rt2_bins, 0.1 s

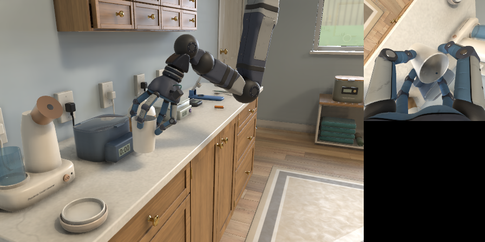R 242 316 134, 31 40 -86, 95 -3 32, 65, tips 0 -34 146, 49 -1 146, 0 47 146, -33 0 145. Base. Camera -186 990 389, 41 -86 -29, -90 -43 -1

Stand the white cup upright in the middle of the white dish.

0 128 128 128 128 128 128 170 128 128 128 128 128 128 128 128 128 128 128 128 128 133 128
